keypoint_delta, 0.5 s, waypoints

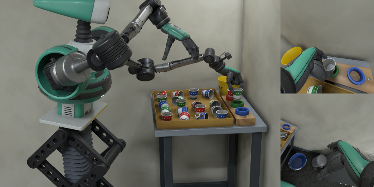R 133 361 1485, 0 100 0, 96 0 -28, 96, tips 15 -12 123, 21 106 124, 4 106 125, -13 107 122, -28 104 102. L 446 632 1889, 21 93 -31, -82 0 -57, 25, tips 15 -19 124, 15 -72 125, 6 -44 66, -10 -42 59, -22 -40 54. Base. Camera 748, -1 32 95, 100 4 0

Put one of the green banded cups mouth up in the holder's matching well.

R500500500 L500531499503500502495501497i500500500m500500500r500501501l500500500 B500500500
